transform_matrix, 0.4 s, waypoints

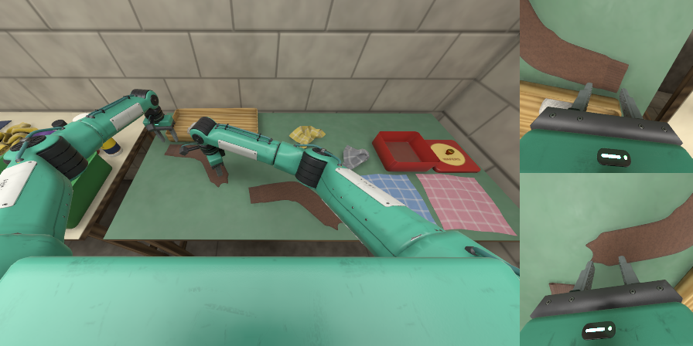R 572 184 69, 0 0 -100, 88 47 0, 47. L 749 441 72, 1 -3 -100, -5 100 -3, 53. Base. Head 0 54. Camera 130 3 661, 58 0 -82, 0 -100 0
right matrix: -0.466 0.885 0.004 0.572 0.885 0.466 -0.004 0.184 -0.005 0.002 -1.000 0.069; gripper: 0.047
left matrix: -0.999 -0.046 0.008 0.749 -0.046 0.999 -0.027 0.441 -0.007 -0.027 -1.000 0.072; gripper: 0.053
base: 0.000 0.000 0.000
head: 0.002 0.948

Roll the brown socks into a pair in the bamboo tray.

right matrix: -0.467 0.884 0.004 0.572 0.884 0.467 -0.004 0.185 -0.005 0.002 -1.000 0.066; gripper: 0.050
left matrix: -0.998 0.069 -0.007 0.742 0.069 0.998 0.004 0.442 0.008 0.003 -1.000 0.061; gripper: 0.050
